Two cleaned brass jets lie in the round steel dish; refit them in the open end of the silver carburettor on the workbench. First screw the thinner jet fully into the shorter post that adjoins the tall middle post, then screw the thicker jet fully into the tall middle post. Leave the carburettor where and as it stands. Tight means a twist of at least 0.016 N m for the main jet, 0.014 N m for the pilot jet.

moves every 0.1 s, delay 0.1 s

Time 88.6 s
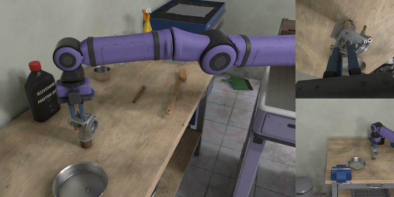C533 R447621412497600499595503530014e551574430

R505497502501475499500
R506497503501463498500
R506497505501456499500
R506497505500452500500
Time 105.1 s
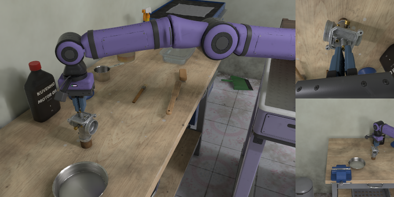C533 R449619418500600500400500507006e552566435

R505499499500534500500
R506499499500540500500
R506499498500543500500
R505499498500544500500
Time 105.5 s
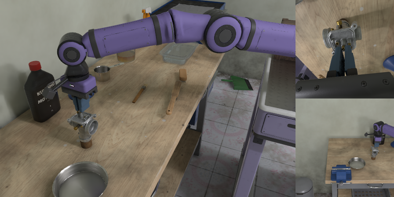C533 R450619417500600500425500567006e553560434

R504499497500544500500
R504499497499543500500
R503499496499543500500
R503499496500543500500
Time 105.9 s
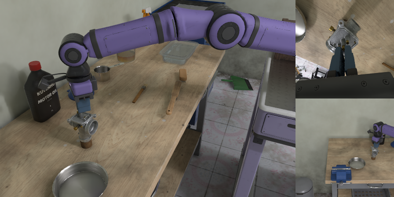C533 R451619415500600500473500596006e554558432

R502499496500543500500
R501499496500544500500
R500499497499544500500
R500499496499544500500
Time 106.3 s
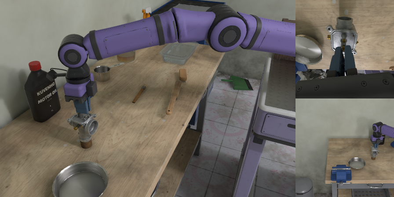C533 R451619413499600500545500589006e554559429

R499499497500544500500
R499499497500543499500
R498499498499543500500
R498499499499542500500
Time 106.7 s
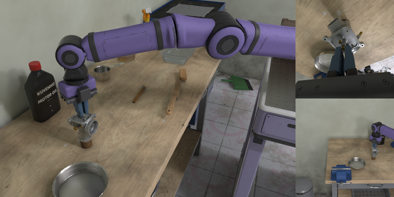C533 R450619412500600500590500543006e553564428

R498499499500537500500
R498499500500530500500
R499498501500522500500
R500498501499515500500
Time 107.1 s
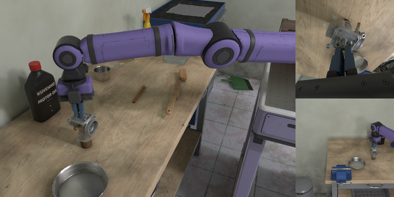C533 R448619411500600500600500503006e552573429

R501498501499508501500
hold
hold
R502498501
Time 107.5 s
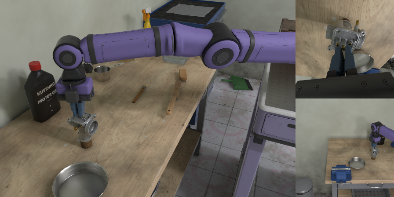C533 R448619411499600500600501499006e552571429

hold
hold
R502498502500493500510
R503498502501485499508
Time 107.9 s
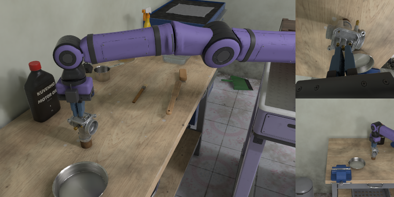C533 R448619412499600500600501503015e552570429

R504498503501474500500
R504499503500464500500
R504496503500455500500
R503500504500450500500
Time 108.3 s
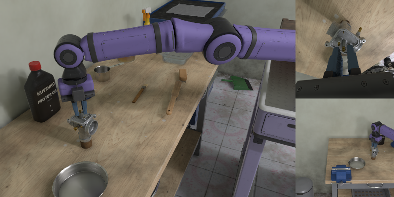C533 R449619413500600500586500551014e552567429

R503498504500447501500
R503498504500447501500
R502498503500446501500
R501498503501447500500
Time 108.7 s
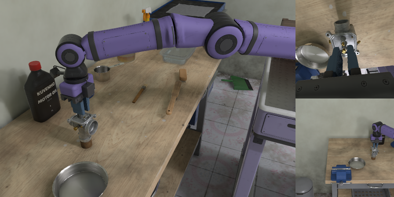C533 R450619414500600500513500599014e553563430

R500498503501446500500
R500499502500447501500
R500498502500446501500
R500497500501446500500
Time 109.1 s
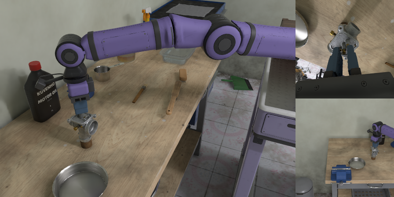C533 R449619415500600500437500578014e552565432

R500499500501446500500
R501499500500447501500
R501497500500447501500
R502498500500447500500
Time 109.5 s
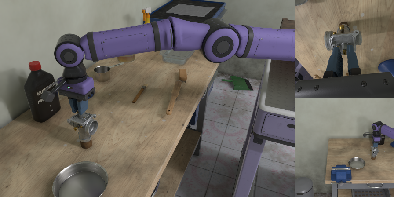C533 R448619414499600500402499518014e552568432

R502500501500448500500
R502498501500447501500
R502498501501447501500
R502498501501447501500
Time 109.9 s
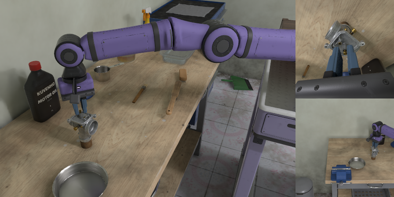C533 R448619415500600500424500435014e552568433

R501498501500452500500
R501498501500458500500
R502499500500469500500
R502498500500480501500
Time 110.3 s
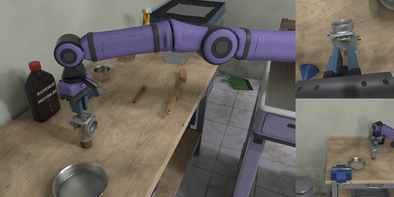C533 R448619414500600500467500406014e551570433

R502499501500491500500
R502498501500497500500
hold
hold
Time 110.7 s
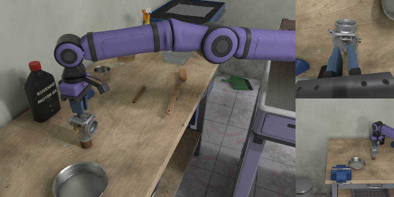C533 R448619415500600500475500403014e551569433

R502499499500506500493
R502498499500513500500
R501498499500523500500
R501498500500532500500
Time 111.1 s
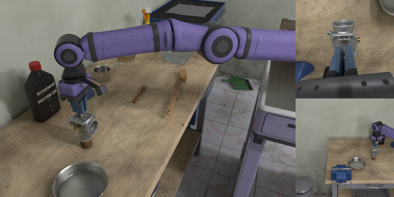C533 R448619414500600500457500410006e551571432

R502498500500542500500
R502499501499549500497
R502499501499553500500
R502499501499554500500
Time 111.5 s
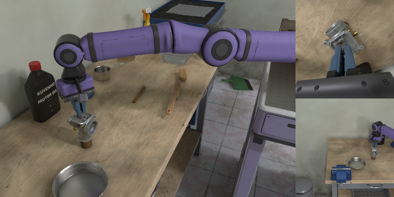C533 R448620414500600500405500468005e551571432

R502499500500553500507
R502499500500553499500
R502499500499553499500
R502500500499553500500
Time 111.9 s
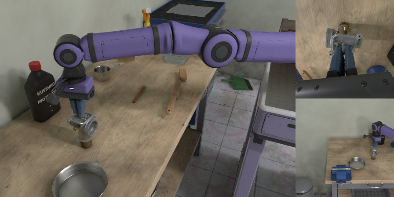C533 R448620414500600500407500536006e551572432

R502500500500554500500
R502500500500553500500
R502500500499554500500
R502500500499553500500
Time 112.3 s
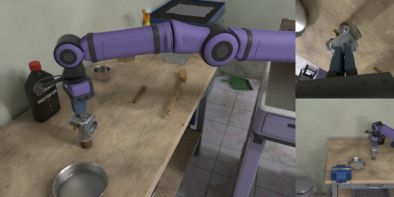C533 R448620414499600500461500592006e552570431

R502500500499554499500
R501500500500553499500
R501500501500553500500
R502500500499553500500
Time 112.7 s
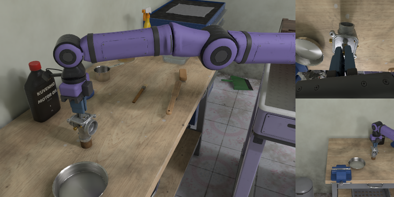C533 R448620414500600500548500587006e551572431

R502500501499552500500
R502500500500553500500
R502500500500554500500
R501500500499553500500
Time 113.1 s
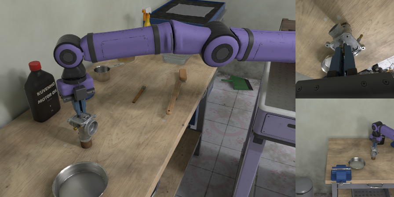C533 R448620414499600500597500526006e552570430

R501500500499553500500
R502500500499552499500
R502500500499552500500
R502499500500551500500
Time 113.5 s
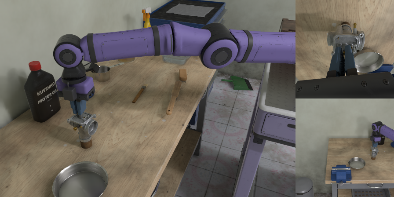C533 R448620414500600500591500458006e552570430

R502499500500546500500
R502499500500538500500
R502499500499526500500
R502499500500517500500
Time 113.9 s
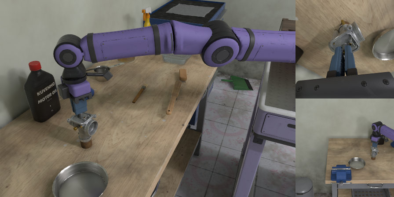C533 R448620414499600500554500416006e552570430

R501499501500508500500
hold
R502499501
R502499500500500500500
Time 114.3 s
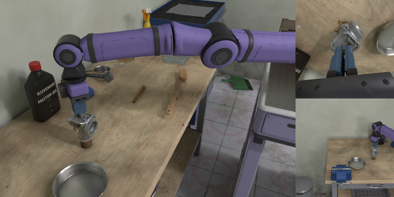C533 R448620414500600500547500412006e552570430

hold
hold
hold
R502499500500493500510
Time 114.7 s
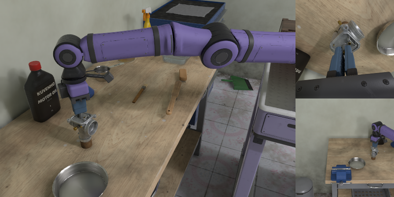C533 R448620414500600500547500412006e552571430

R502499500500485500508
R501498500500474500500
R501497501500465501500
R502499501500456501500
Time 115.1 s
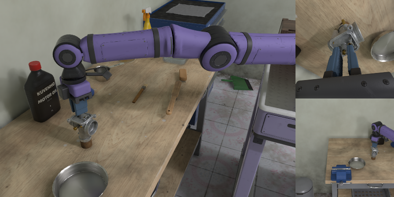C533 R448620414500600500575500434014e551573430

R503496500500450500500
R502498501500448500500
R502499501500448500500
R502497501500448501500
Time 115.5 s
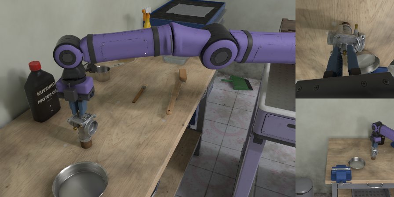C533 R448620414500600500600500505014e551572430

R502499501500448501500
R502497501500449501500
R502498501501448500500
R502498501501447500500
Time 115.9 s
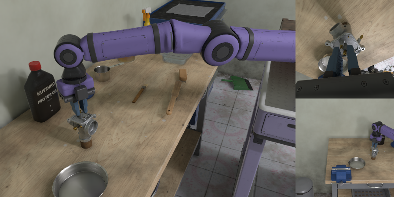C533 R448620414500600500560500580014e552571431

R502499501500448500500
R502498501500448501500
R502499501500447501500
R502497500500448500500
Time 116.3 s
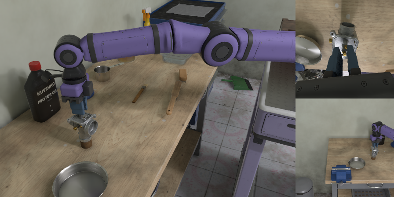C533 R448620414500600500495500600014e552569431

R501499501501448500500
R502499501500448501500
R502497501500448501500
R502497501500448501500
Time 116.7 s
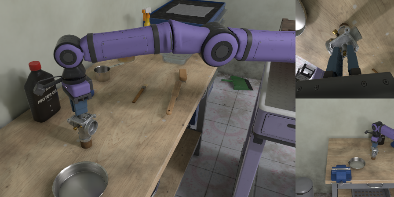C533 R448620414500600500420500559014e551570432

R502500500501448500500
R502498500501448500500
R502500500500448501500
R502498501500448501500
